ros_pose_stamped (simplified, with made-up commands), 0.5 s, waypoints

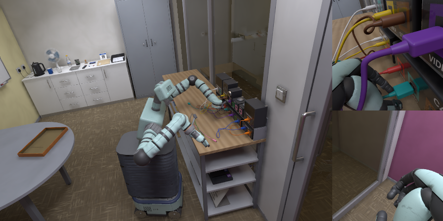R 470 -403 243, 46 24 -85, 47 -88 0, 13, tips 14 21 90, 14 57 91, 5 37 62. L 644 301 45, 53 21 -82, 36 -93 0, 6, tips 13 -27 105, 12 -56 106, 6 -36 62. Base. Camera 451 -1340 1013, -16 86 -49, 98 11 -13
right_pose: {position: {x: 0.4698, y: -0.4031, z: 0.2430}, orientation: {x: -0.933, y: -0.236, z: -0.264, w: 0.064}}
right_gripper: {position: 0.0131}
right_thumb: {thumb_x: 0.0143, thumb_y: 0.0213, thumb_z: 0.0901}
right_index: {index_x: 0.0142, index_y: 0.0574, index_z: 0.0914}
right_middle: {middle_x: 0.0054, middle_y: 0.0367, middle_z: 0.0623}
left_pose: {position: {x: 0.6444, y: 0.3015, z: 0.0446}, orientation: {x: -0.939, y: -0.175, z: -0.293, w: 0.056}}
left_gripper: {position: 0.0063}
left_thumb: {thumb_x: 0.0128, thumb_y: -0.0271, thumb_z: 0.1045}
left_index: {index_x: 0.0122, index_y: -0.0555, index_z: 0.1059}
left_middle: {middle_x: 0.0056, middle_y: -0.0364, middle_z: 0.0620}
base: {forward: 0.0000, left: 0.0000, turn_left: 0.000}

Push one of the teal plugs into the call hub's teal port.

right_pose: {position: {x: 0.4714, y: -0.4036, z: 0.2420}, orientation: {x: -0.933, y: -0.235, z: -0.263, w: 0.065}}
right_gripper: {position: 0.0130}
right_thumb: {thumb_x: 0.0140, thumb_y: 0.0215, thumb_z: 0.0902}
right_index: {index_x: 0.0141, index_y: 0.0578, index_z: 0.0912}
right_middle: {middle_x: 0.0054, middle_y: 0.0368, middle_z: 0.0618}
left_pose: {position: {x: 0.6578, y: 0.2997, z: 0.0445}, orientation: {x: -0.939, y: -0.165, z: -0.299, w: 0.053}}
left_gripper: {position: 0.0000}
left_thumb: {thumb_x: 0.0127, thumb_y: -0.0269, thumb_z: 0.1046}
left_index: {index_x: 0.0163, index_y: -0.0345, index_z: 0.0990}
left_middle: {middle_x: 0.0055, middle_y: -0.0363, middle_z: 0.0612}
